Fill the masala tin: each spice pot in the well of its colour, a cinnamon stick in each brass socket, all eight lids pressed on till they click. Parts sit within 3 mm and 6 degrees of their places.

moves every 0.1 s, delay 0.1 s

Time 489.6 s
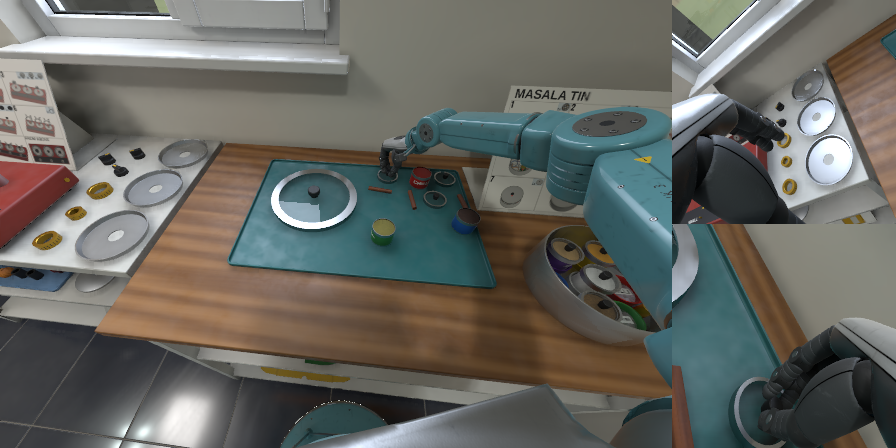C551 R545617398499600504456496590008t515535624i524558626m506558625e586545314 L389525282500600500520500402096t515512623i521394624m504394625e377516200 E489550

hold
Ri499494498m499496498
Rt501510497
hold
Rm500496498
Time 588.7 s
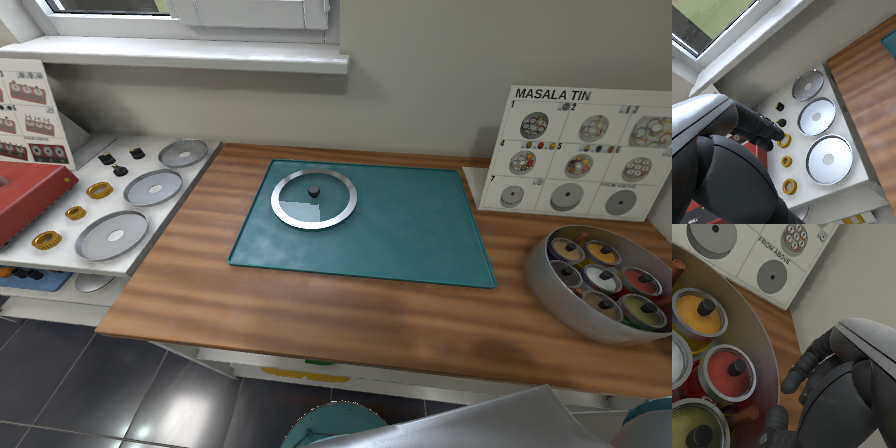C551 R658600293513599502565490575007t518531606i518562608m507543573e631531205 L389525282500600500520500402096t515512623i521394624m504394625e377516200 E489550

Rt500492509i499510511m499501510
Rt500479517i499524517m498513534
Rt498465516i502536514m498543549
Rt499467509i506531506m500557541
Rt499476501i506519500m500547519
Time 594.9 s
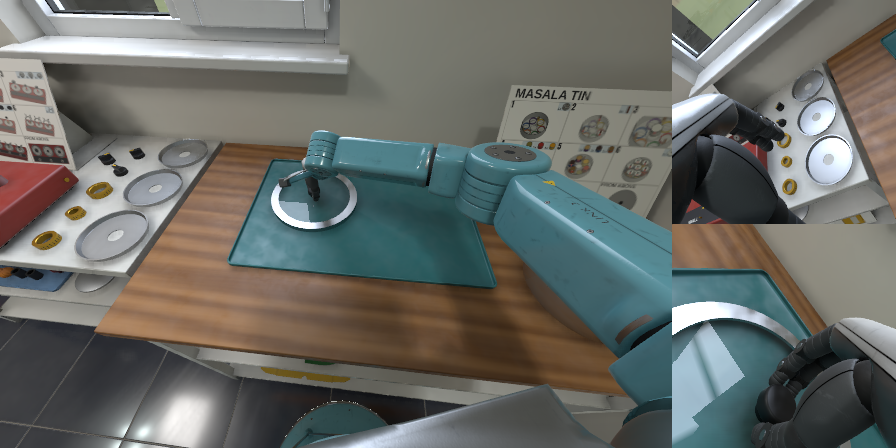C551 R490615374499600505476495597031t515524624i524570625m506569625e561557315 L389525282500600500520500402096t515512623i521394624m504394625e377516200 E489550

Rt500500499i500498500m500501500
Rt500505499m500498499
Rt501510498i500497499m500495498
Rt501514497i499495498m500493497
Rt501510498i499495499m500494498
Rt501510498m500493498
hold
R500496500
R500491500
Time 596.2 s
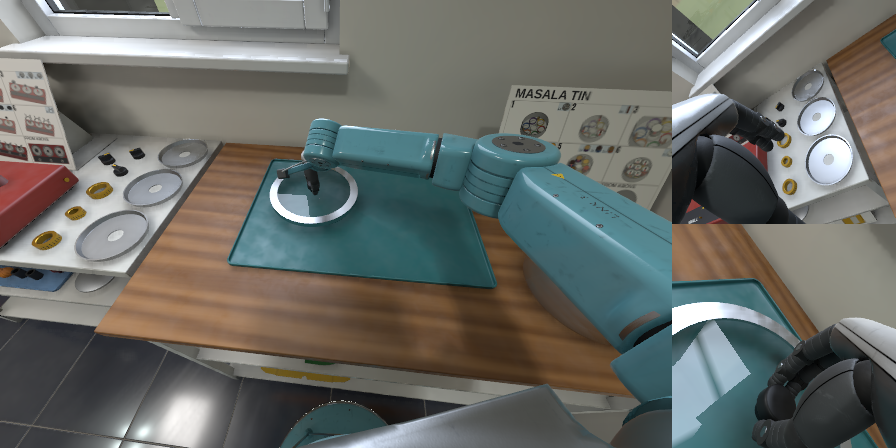C551 R490609374499600505476495597028t516526624i524568625m507568625e562554315 L389525282500600500520500402096t515512623i521394624m504394625e377516200 E489550

R500483500e502491501
R500491500
R500497500
hold
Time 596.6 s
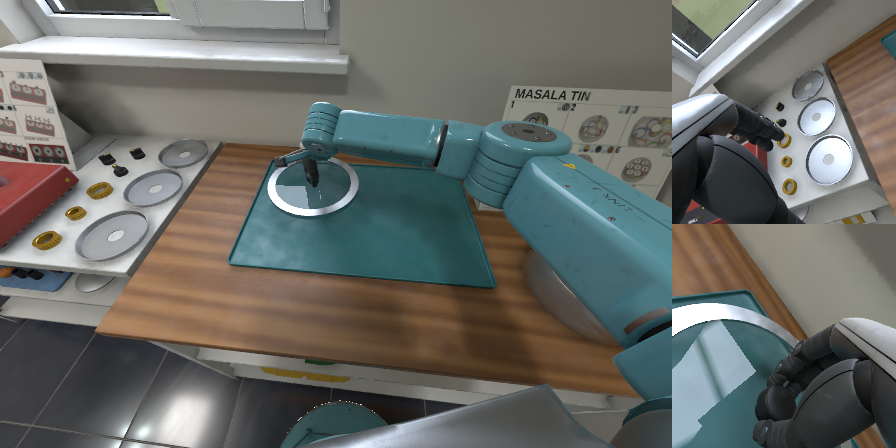C551 R490603374499600505476495597027t515526624i524568625m506568625e562550316 L389525282500600500520500402096t515512623i521394624m504394625e377516200 E489550

hold
R510492497
R522485493
R537482489
R546486484
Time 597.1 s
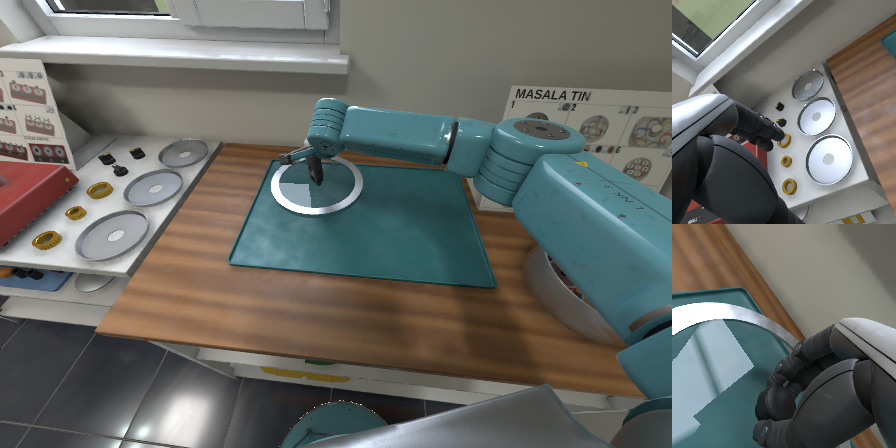C551 R494600373499600505476495597027t515526624i524568626m506568625e568549316 L389525282500600500520500402096t515512623i521394624m504394625e377516200 E489550

R552489483e556493490
R554491482e556493485
R554493482e554494481
R554494482e552495477
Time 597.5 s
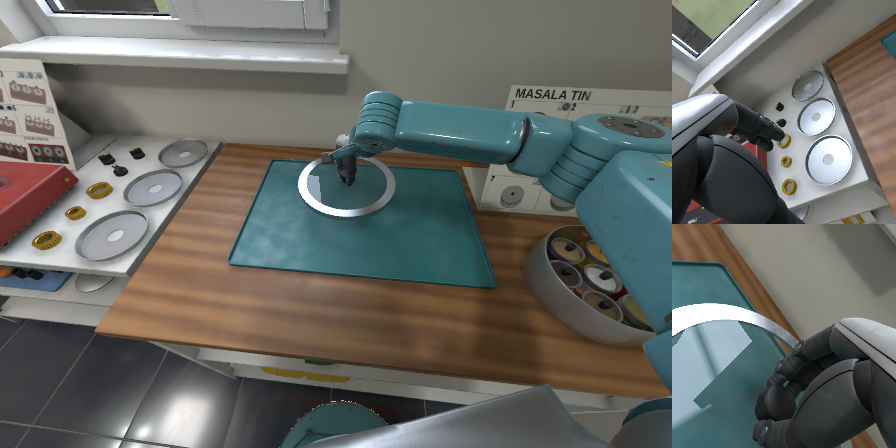C551 R514595366499600505476495597027t515526624i524568626m506568625e589546313 L389525282500600500520500402096t515512623i521394624m504394625e377516200 E489550

R554495482e550494473
R554495482
R555496481500500500500
R554496481
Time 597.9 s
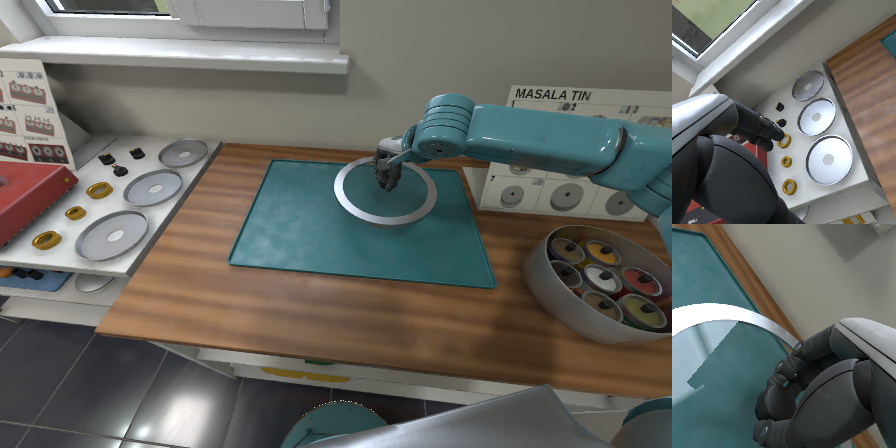C551 R537593359499600505476495597027t515526624i524568626m506568625e610544302 L389525282500600500520500402096t515512623i521394624m504394625e377516200 E489550

R554496480
R553496479
R553496478
R552496478
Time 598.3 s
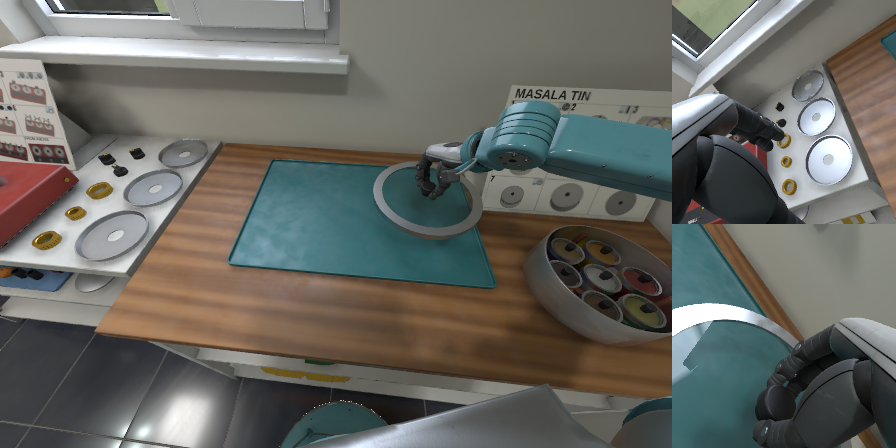C551 R559592351499600506476494597027t515526624i524568626m506568625e627543284 L389525282500600500520500402096t515512623i521394624m504394625e377516200 E489550

R552497477
R552497476
R551496474
R550496473t502512497i498494498e510494445
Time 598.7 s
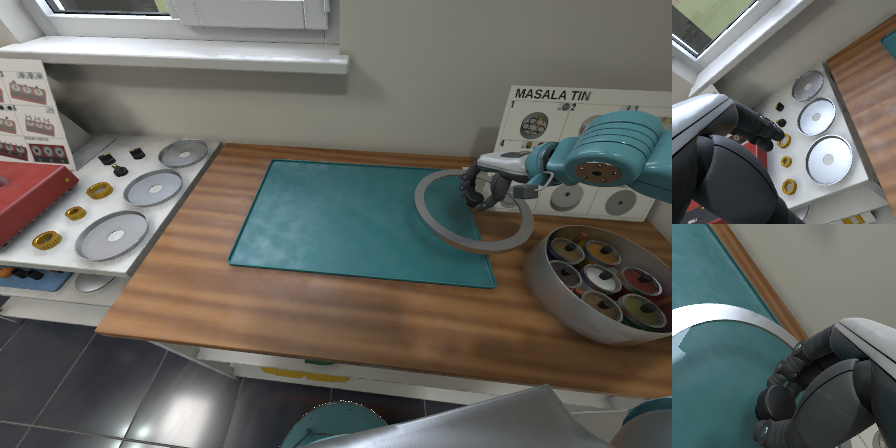C551 R581591341499600506475494597027t515526624i524568626m506568625e638539262 L389525282500600500520500402096t515512623i521394624m504394625e377516200 E489550

R550497472
R549497472
R549497471
R548497470
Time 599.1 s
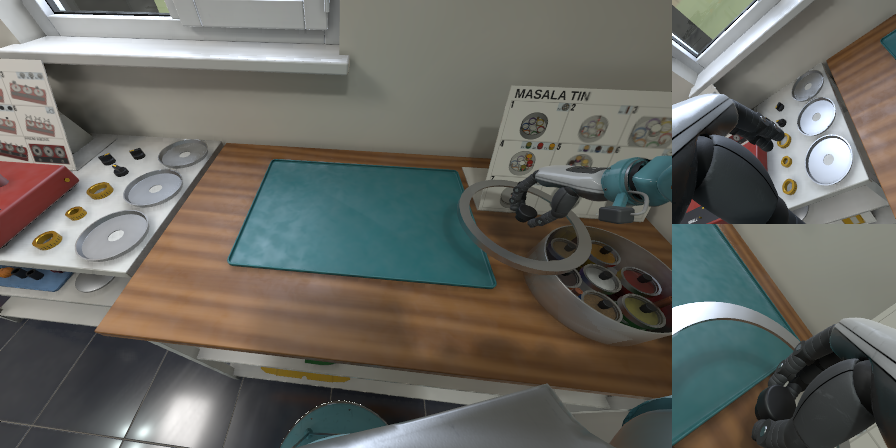C551 R602590330499600506476494597027t516526624i523568625m506567625e640536239 L389525282500600500520500402096t515512623i521394624m504394625e377516200 E489550

R548498469500500500500e492499456
R548499469e491503462
R546499471e491505469
R543501473t500513497e491506473
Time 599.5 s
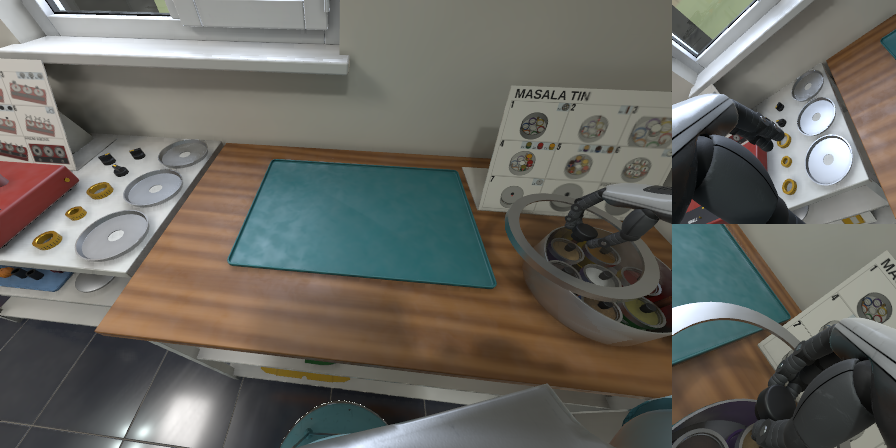C551 R622589317498600507476493597027t516526624i523568625m506567625e637536220 L389525282500600500520500402096t515512623i521394624m504394625e377516200 E489550

R534504478
R524505485
R512504492
R504501497
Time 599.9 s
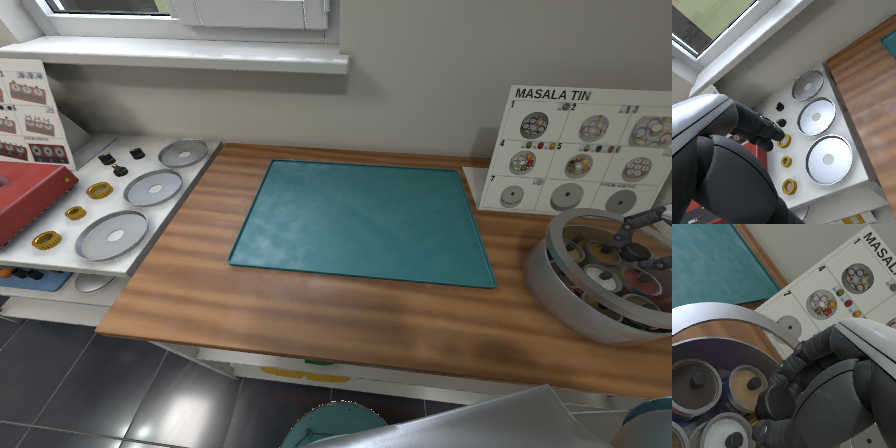C551 R636590308498600507476493597027t516526624i523568625m506567625e635538212 L389525282500600500520500402096t515512623i521394624m504394625e377516200 E489550

hold
R500499500
hold
R500505500
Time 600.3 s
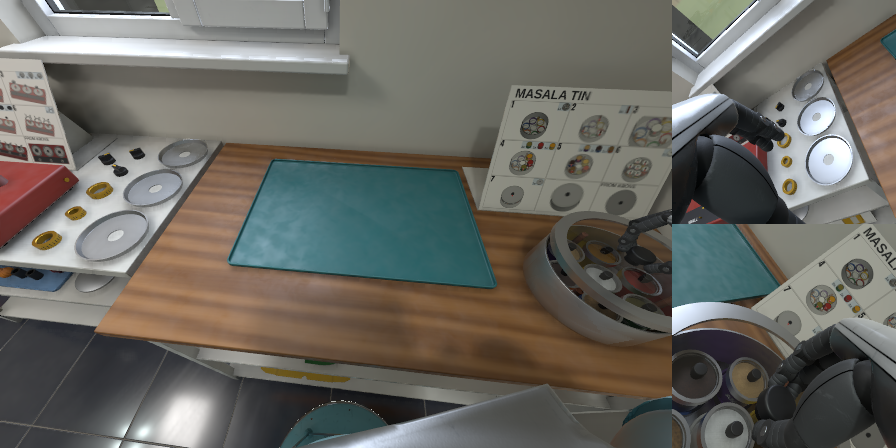C551 R638590307499600506476493597027t516526624i523568625m506567625e634538211 L389525282500600500520500402096t515512623i521394624m504394625e377516200 E489550

R499515501500500499500t499513497
R499520502500500498500
R499517501
R500512500
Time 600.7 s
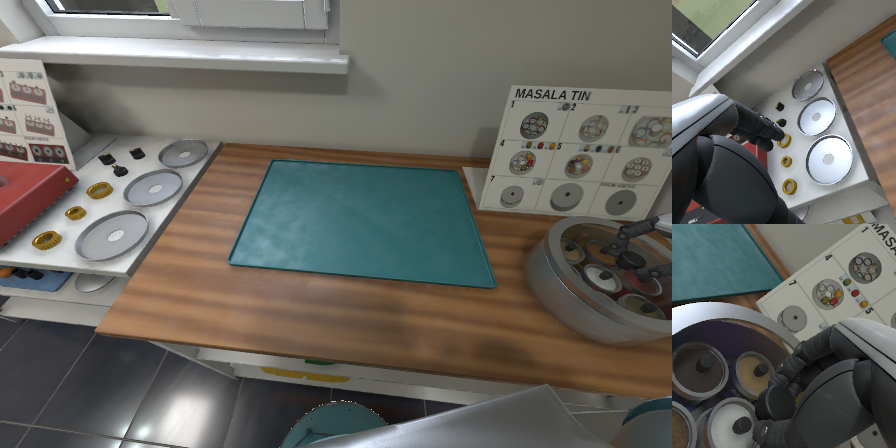C551 R637596308500600506476494597027t515526624i523568625m506567625e635538212 L389525282500600500520500402096t515512623i521394624m504394625e377516200 E489550

R500510500
R500508500
hold
hold
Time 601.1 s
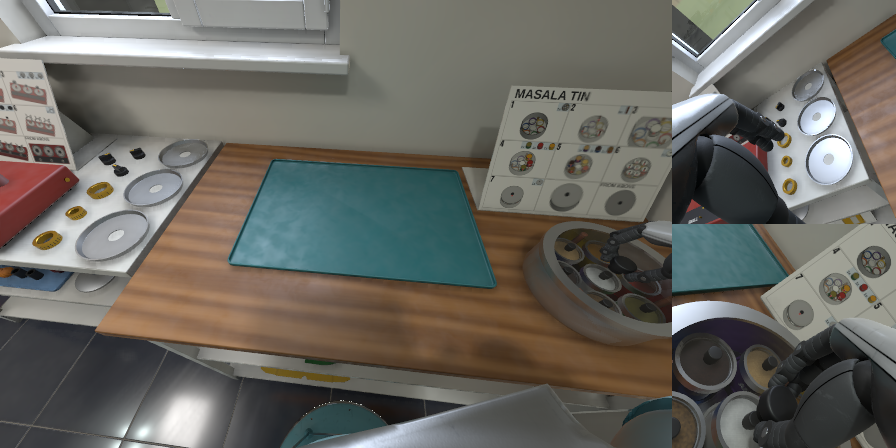C550 R638599308501600507476494597027t514525624i523567625m506567625e635539213 L389525282500600500520500402096t515512623i521394624m504394625e377516200 E489550

R500509500
R500513500
R500514500t502513497i500496499
R500512500
R501509500
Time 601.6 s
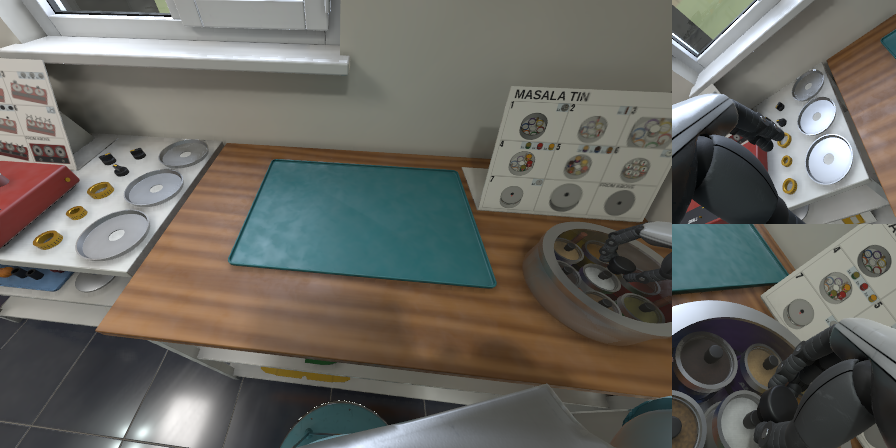C550 R638600308501600506476494597027t514525624i523567625m506567625e636539214 L389525282500600500520500402096t515512623i521394624m504394625e378516200 E489550

R500504500
R500500501
R500497501
R500496500
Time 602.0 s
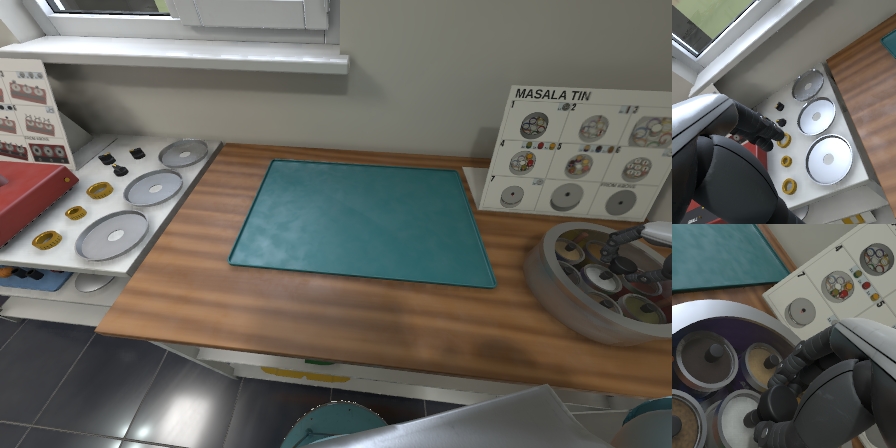C551 R638600307501600505476495597027t514525624i523567625m506567625e635538213 L389525282500600500520500402096t515512623i521394624m504394625e377516200 E489550

hold
hold
R500498501
R500500501t501510498i500497499m500496498
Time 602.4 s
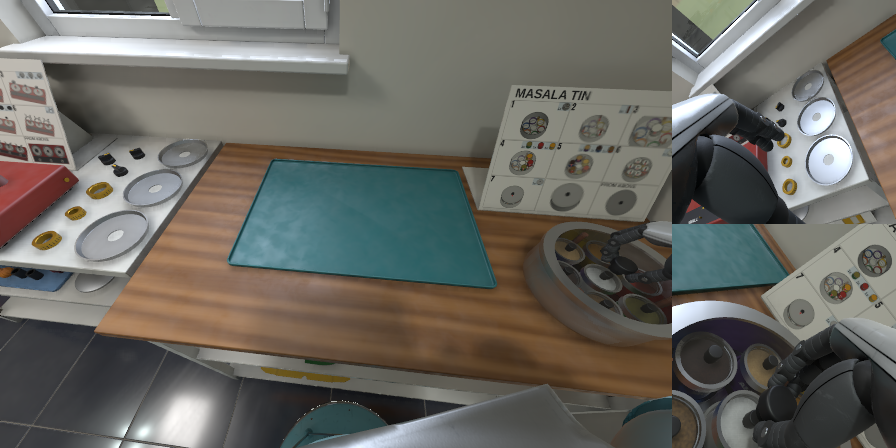C551 R637599307500600506476494597027t515525624i524567625m506567625e635539213 L389525282500600500520500402096t515512623i521394624m504394625e377516200 E489550

Rt500503500i500499500m500499500
Rt500499500i500501500m500501500
Rt500499500i500502500m500502500
Rt500499500i500502500m500502500
Rt500499500i500503500m500503500
Rt500495499i500506500m500507500
